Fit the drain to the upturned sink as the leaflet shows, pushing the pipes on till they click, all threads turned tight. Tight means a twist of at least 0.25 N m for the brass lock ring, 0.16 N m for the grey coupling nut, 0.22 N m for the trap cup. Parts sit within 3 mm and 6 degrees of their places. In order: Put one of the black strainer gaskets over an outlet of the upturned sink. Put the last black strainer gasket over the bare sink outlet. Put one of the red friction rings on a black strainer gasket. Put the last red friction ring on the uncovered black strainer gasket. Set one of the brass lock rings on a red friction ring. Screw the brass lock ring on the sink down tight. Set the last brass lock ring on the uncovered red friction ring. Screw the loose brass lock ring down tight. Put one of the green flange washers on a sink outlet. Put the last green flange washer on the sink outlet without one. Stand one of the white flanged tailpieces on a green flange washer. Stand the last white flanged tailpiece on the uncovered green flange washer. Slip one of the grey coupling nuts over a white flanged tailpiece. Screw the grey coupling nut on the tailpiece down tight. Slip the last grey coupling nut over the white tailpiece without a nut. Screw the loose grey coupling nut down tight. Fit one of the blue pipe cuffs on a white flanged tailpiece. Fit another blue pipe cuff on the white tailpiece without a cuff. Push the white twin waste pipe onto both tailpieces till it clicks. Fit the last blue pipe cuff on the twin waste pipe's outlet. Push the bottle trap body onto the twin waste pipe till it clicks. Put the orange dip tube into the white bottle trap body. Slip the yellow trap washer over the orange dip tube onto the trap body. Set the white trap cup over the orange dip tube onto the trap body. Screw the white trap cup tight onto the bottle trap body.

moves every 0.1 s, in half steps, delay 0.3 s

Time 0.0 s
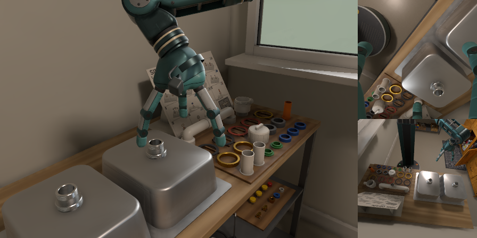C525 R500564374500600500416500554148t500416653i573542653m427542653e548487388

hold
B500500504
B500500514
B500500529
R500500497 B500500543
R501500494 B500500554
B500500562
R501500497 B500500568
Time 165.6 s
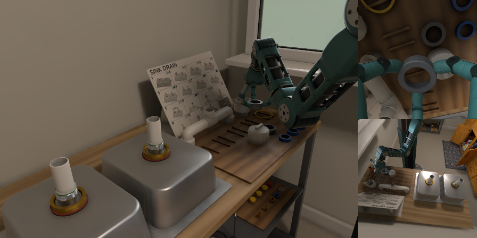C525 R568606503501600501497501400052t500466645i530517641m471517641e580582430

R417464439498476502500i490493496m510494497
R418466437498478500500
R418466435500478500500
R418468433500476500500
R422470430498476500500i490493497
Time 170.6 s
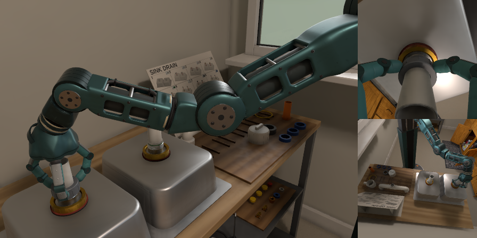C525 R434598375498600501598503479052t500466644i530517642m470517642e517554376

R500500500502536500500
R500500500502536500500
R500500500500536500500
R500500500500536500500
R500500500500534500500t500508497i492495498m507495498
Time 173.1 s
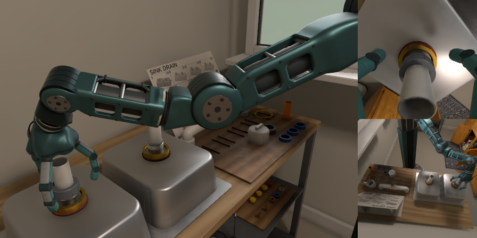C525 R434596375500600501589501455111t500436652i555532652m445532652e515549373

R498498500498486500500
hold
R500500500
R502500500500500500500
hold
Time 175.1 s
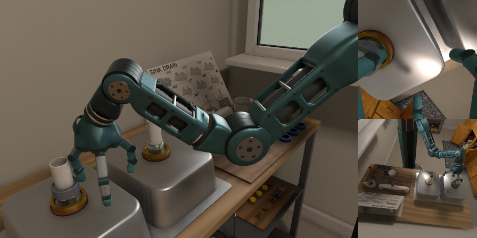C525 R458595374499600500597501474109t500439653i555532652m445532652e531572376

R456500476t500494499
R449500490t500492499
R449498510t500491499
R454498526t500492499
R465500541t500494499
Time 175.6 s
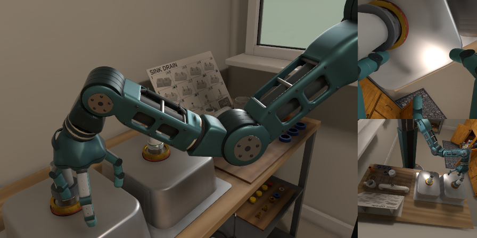C525 R451596363501600500597499476108t500441653i555532652m445532652e527567370

R478500550
R496500550
R512500547t500502501
R527500538t500504501
R536500527t500505501
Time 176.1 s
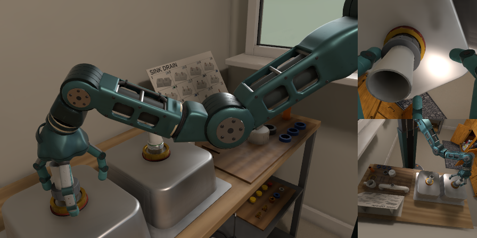C525 R442596371501600500597499476115t500431652i555532652m445532652e521560373

R545500512t500505501
R550500498t500506501
R545500480t500507500
R535500463t500506500
R522502450t500504500
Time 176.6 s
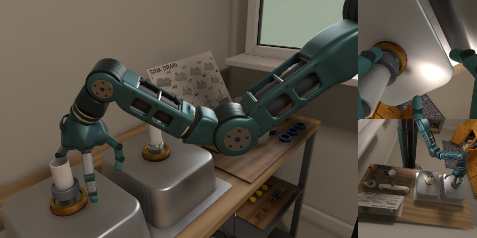C525 R451596379500600500597500475114t500432652i555532652m445532652e526567378

R505502443
R488502447t500497500
R472500454t500496500
R461500469t500495500
R453500484t500493500
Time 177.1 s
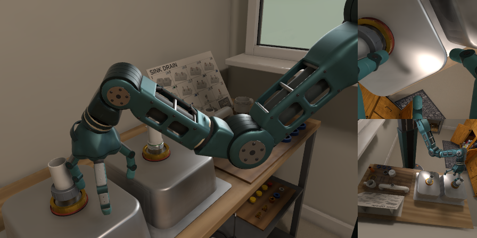C525 R458596369500600500597500475108t500441653i555532652m445532652e531572374

R450500502t500492499
R451500518t500491499
R459500535t500493499
R472498546
R490498551
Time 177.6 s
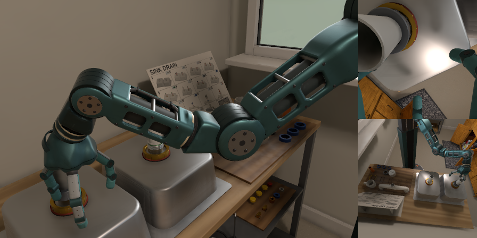C525 R447596363501600500597499476111t500438653i555532652m445532652e525564370

R504500550
R522502544t500502500
R533500533t500503501
R544500518t500504501
R548500504t500505501
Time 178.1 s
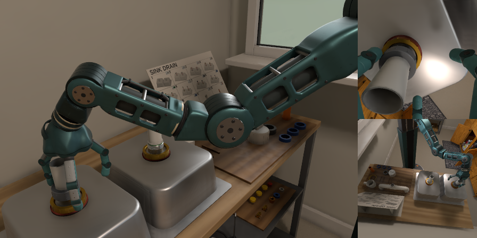C525 R443596375500600500597500476115t500431652i555532652m445532652e521561376

R547500486t500506501
R542500470t500507500
R528502455
R511502445t500503500
R493502444t500499500
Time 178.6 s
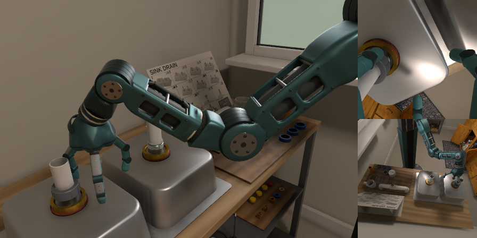C525 R455596378500600500597500475113t500435653i556532652m445532652e529570378

R478502450t500497500
R465500463t500495500
R456498476t500493500
R449498494t500491500
R449500512t500491500
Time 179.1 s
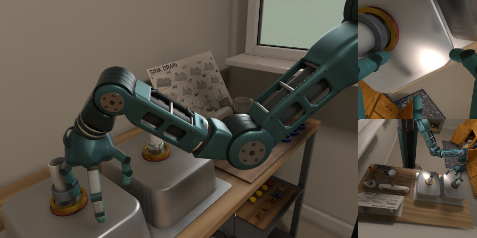C525 R455597365500600500597500476107t500442653i556532652m445532652e530571372

R452500528t500492499
R459500537t500494499
R463500539
R463498537t500502500
R466498531t500504500
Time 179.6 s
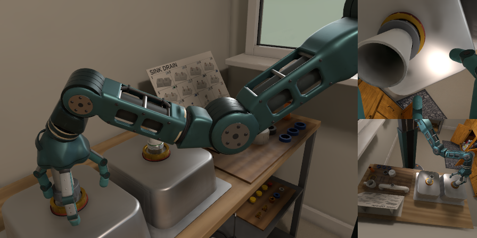C525 R443597366501600500597499476114t500433652i556532652m445532652e522561371

R474500526
R485500515
hold
hold
hold
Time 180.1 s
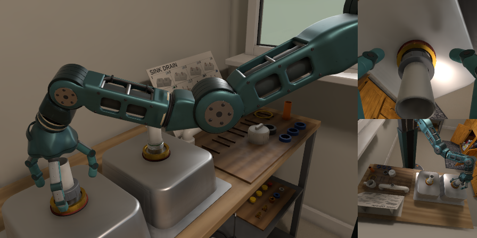C525 R434597375500600500597500476112t500435652i556532652m445532652e516552376

hold
hold
R517500507
R531498511
R541500515
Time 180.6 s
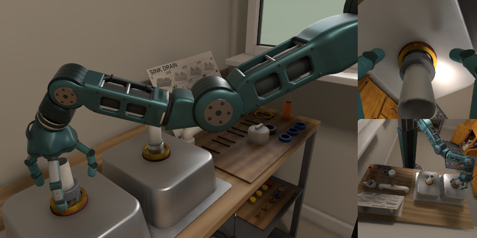C525 R434597375500600500597500476112t500435652i556532652m445532652e516552376

R547500514
R551502514
R549500510
R548500500
R549500488t500504501
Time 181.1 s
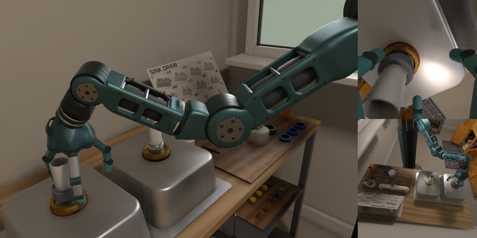C525 R444596378499600500597500476112t500435652i556532652m445532652e522562378

R542500470t500505501
R530500455t500505501
R513502445
R495502442
R478502450t500497500
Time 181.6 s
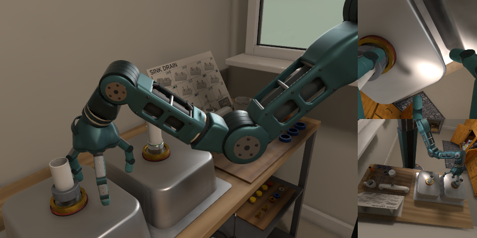C525 R457596377500600500597500474111t500437653i556532652m445532652e530572377

R465500461t500496500
R456500478t500494499
R449498492t500492499
R447498510t500491499
R452500528t500492499
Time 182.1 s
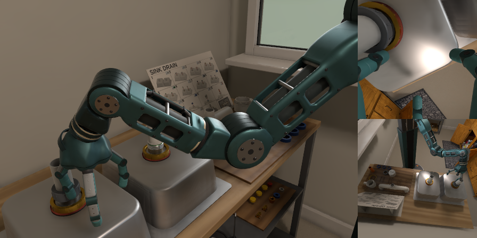C525 R454597363501600500597500476108t500442653i556532652m445532652e529569371

R465500543t500494499
R480498550
R498498550
R514500547t500502501
R527502538t500504501
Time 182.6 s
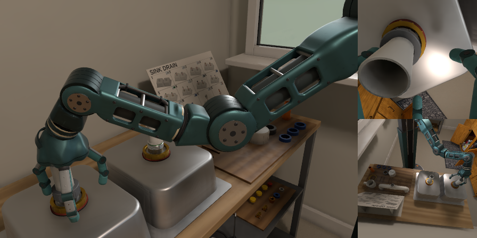C525 R442597369501600500597499476115t500431652i556532652m445532652e521560372

R539500529t500505501
R547500514
R550500504t500505500
R549500488t500505500
R542500474t500503500
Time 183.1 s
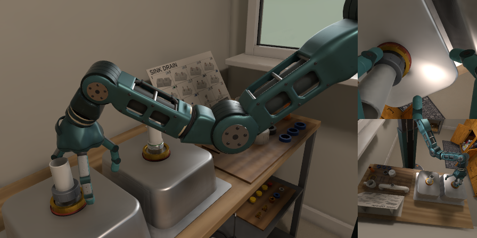C525 R449597379500600500597500475114t500433652i556532652m445532652e525566378

R529500463t500499500
R516500456
R502500452
R490502453
R476500456
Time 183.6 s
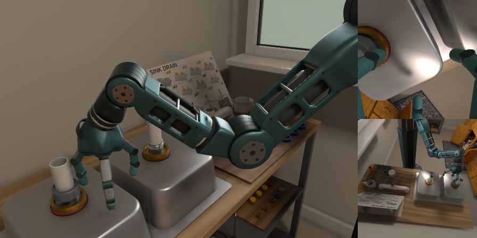C525 R459597373500600500597500476111t500437652i556532652m445532652e532574376

R465500463
R458500475
R453500488
R452500502
R453500514
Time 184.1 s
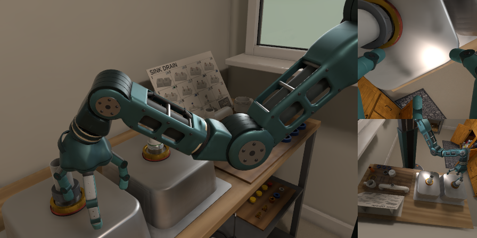C525 R454597362500600500597500476112t500436652i556532652m445532652e529570370

R458500526
R463498535
R467498541
R469500541
R473500536
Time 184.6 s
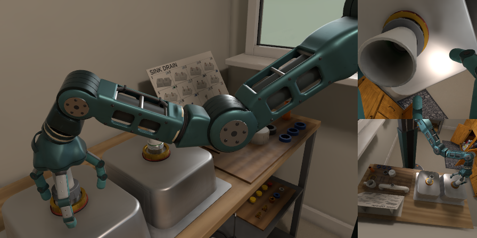C525 R442597365501600500597499476112t500436652i556532652m445532652e521560370

R479500532
R490500519
R499500506
hold
hold
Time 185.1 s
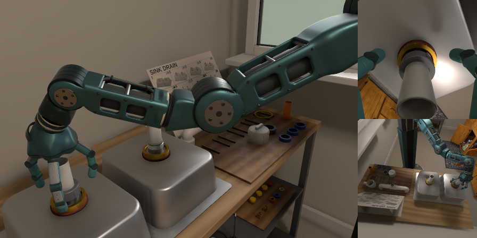C525 R434597375500600500597500476112t500436652i556532652m445532652e516552376

hold
hold
R500504500500496500500t500506500i495497500m505497500
R500506500500492500500t500511500i490494500m510494500
R500508500500490500500t500511500i489494500m511494500
R500510500500488500500t500507500i489494500m511494500
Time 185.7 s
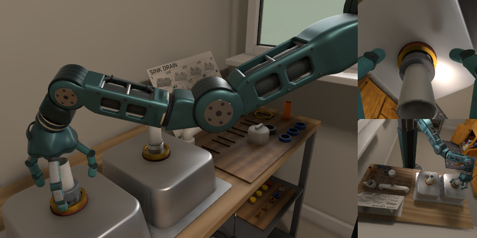C525 R434597375500600500597500476112t500436652i556532652m445532652e516552376

R500510500500488500500t500504500i489494497m510494497
R500508500500492500500t500504500i493496498m507496498
R500504500500496500500t500507500i496498498m504498498
R500500500500498500500t500505498i498499500m502499500
Rt500503500i493496497m508496497
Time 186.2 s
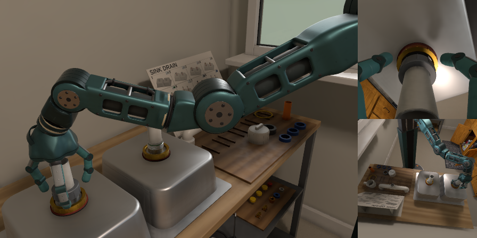C525 R434599375500600500599500485081t500448652i541524652m459524652e517553377

Rt500501501i498499497m502499497
Rt500506494i497498493m503498493
Rt500506494i498499493m502499493
Rt500505493i497498493m503498493
Rt500505493i496498493m504498493
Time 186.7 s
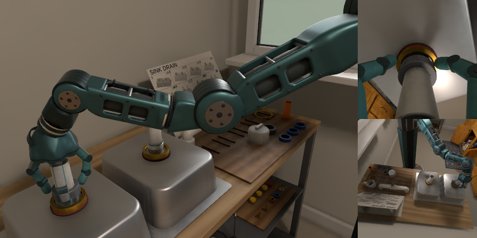C525 R434600375500600500599500487065t500455652i533519648m467519648e517553377

Ri500500501m500500501
Rt500503495m499500502
Rt500502500i495497498m504498498
Rt500503503i489494493m510494494
Rt500508502i485491491m514492492
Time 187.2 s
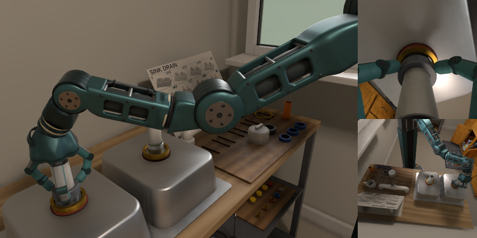C525 R434600375500600500599500487056t500464641i531518640m469518639e517554377

Rt500509499i485492492m514492493
hold
hold
R500498500500512500500m513493494
R500498500500522500500
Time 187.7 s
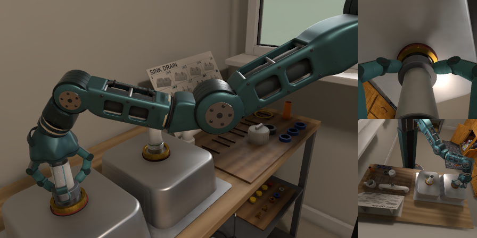C525 R434600375500600500599500487052t500466643i530517639m470517639e517554377

R500498500500526500500
R500498500500528498500
R500498500500528498500
R500498500500528500500
R500498500500528500500
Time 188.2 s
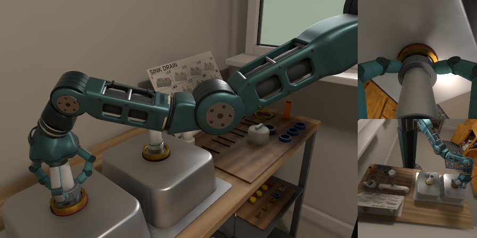C525 R434600375499600500596501471052t500466643i530517639m470517639e517553376

R500498500500526498500
R500498500500528498500
R500498500500526500500t500509497i485492492m513493495
R500498500500520500500
R500498500500514500500
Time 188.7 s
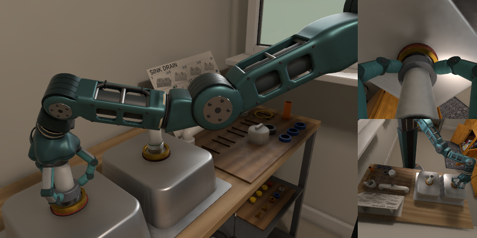C525 R434600375500600500585500448052t500466643i530517639m470517639e515550374

R500500500500496500500
hold
Rm513494495
hold
hold
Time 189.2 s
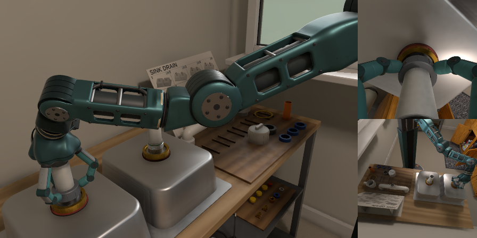C525 R434600375499600500580501440052t500466643i530517639m470517639e514548372

R500500500500510500500
R500500500500522500500m513494495
R500500500500526498500m513494495
R500500500500524498500t500509496m513494495
R500498500500516500500m512494495
Rm512495496
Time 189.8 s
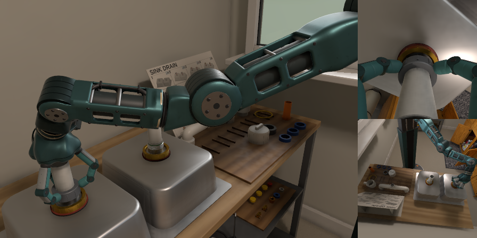C525 R434600375499600500575501434052t500466643i530517639m470517640e514546372

Rm512495496
Ri485492492m513495496
Ri485492492m513495496
Ri485492492m513495496
Ri489494495m510496497
Rt500503499i496498498m503499499
Rt500499501i500500501m500500501
Rt500498502i500500502m499501502
R502500500t500499502i501500503m499501503
Rt500498504i501501504m498501504
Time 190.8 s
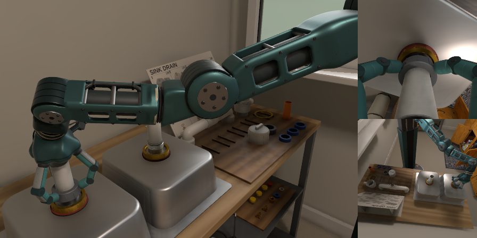C525 R434600375499600500568501426053t500466643i530518639m470517640e512543371

Rt500495506i504503508m496502507
Rt500495504
Rm498501503
Rt500499499
Rt500499499
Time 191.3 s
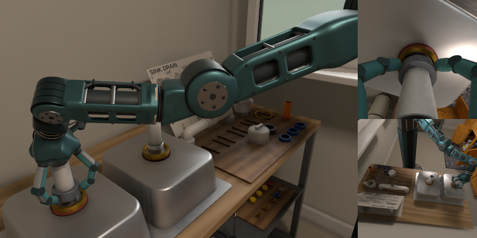C525 R434600375499600500567501426061t500462649i534520645m466519646e512542371

hold
Rm499500500
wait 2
R500482500
R500464500500500498500
R500456500
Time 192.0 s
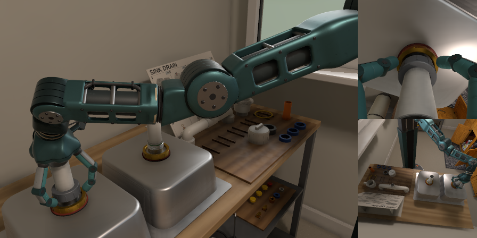C525 R434600375499600500567501426067t500458649i536521649m464521649e512542371

R500452500
R500446500
R502440502i499500500m501499500
R515430513500502500500t500500499i499500499m500500499
R531426530500506500500
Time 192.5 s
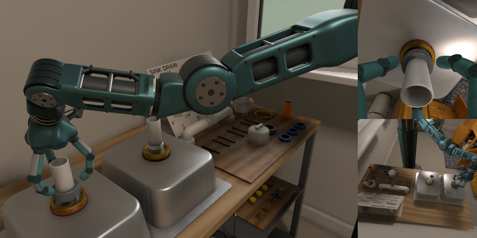C525 R434591375500600500567500426067t500458649i536521649m464521649e511540371

R552446552500510498500
R568472571500512498500
R571490580500516498500
R567498585500518498500
R566502589500520498500
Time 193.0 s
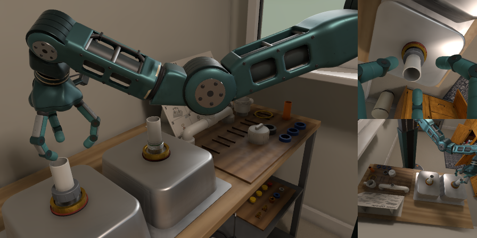C525 R441573381499600500564500423066t500458648i535520648m464521648e512543374

R562504591500520498500
R560506591502520498500
R558508592502522498500
R556512592500524498500
R554512594500524500500
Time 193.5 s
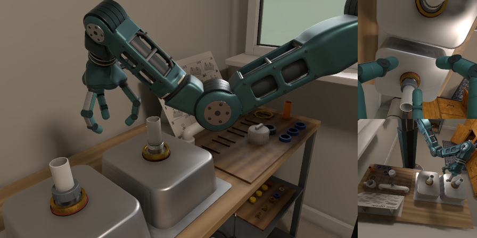C525 R459572404499600499550500413067t500458648i536520648m464521648e519557387

R554512594500524500500
R554514594500524498500
R554514592502524498500
R554516592502524500500
R556516590500524500500
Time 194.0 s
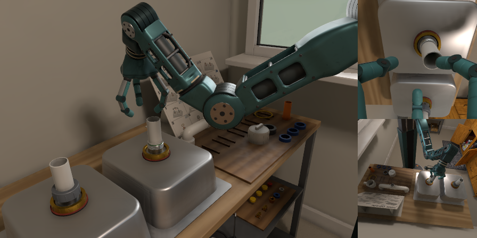C525 R475575430499600499530500404067t500458648i536520648m464521648e525564401

R558516590500524500500
R559520587502524500500
R561522587502524498500
R565520583500524498500
R567520581500524500500
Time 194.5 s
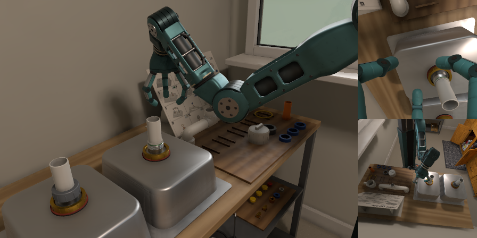C525 R490579455500600499507499400067t500458648i536520648m464521648e534566415

R571524576502524500500
R574526572502524500500
R578528568502522500500
R581528561500522500500
R587528555500524500500
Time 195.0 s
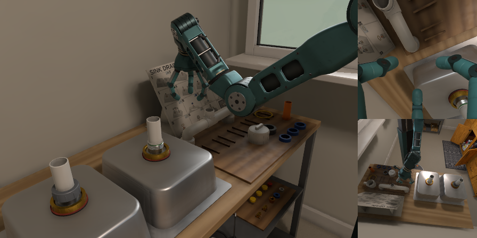C525 R508585478500600499484499401067t500458648i536520648m464521648e544568426

R590530549502524500500
R594532542502522500500
R595532534500522500500
R597534528500524498500
R598536522502524498500
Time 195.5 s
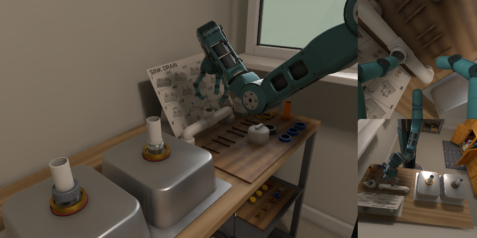C525 R532594495500600500462500407067t500458648i536520648m464521648e557572433

R599540514502522500500
R599540508500522500500
R598544502500522498500
R594548498500522498500
R586556495500520500500
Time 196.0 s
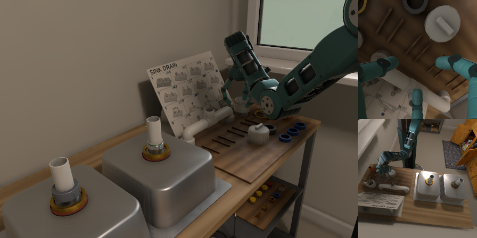C525 R559604502499600500443500418067t500458648i536520648m464521648e571577434

R572558494500516500500
R546552494502510498500
R520542496502506498500
R506524498
R500506500500500500500
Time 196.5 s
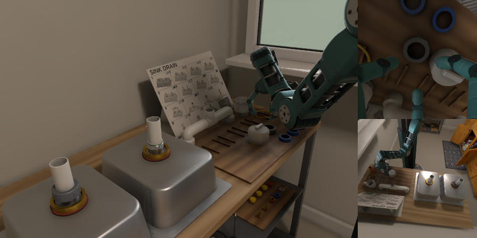C525 R583618502499600499428499430067t500458648i536520648m464521648e582583429

hold
hold
R500512500
R498526498
R498536498
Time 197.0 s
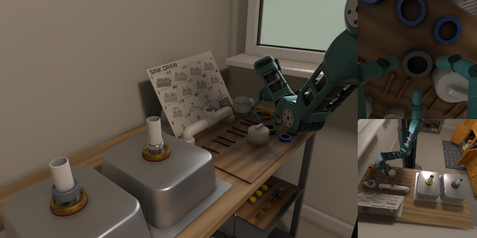C525 R586623501500600500426500432067t500458648i536520648m464521648e584585427

R500536500
R502528500
R500520498
R500512500
R500504500
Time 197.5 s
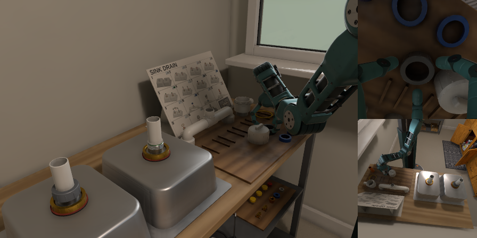C525 R586630501500600500427500432067t500458648i536520648m464521648e584586426

hold
Rt500503497i498499496m503498496
Rt500505493i496498493m505497493
Rt500506493i496498493m505497493
Rt500504494i496498493m504498493
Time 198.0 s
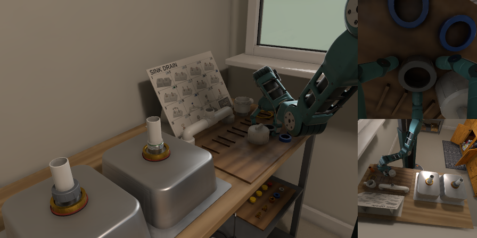C525 R586633501500600500426500432066t500458648i535520648m464521648e584586425

Rt500502498i496498494m502499497
Rt500500504i497498500m502499500
Rt500504504i494496501m507496500
Rt500509501i490494499m512493497
Rt500510497i489493496
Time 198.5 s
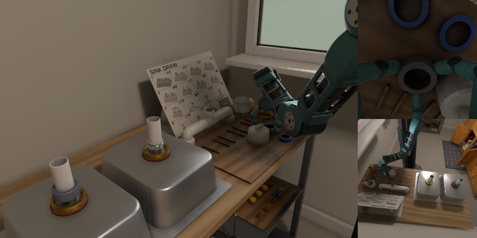C525 R586633501500600500427500432055t500464641i530517638m469518639e584586425

hold
Rm511493496
hold
hold
R500496500
R500486500e500486500
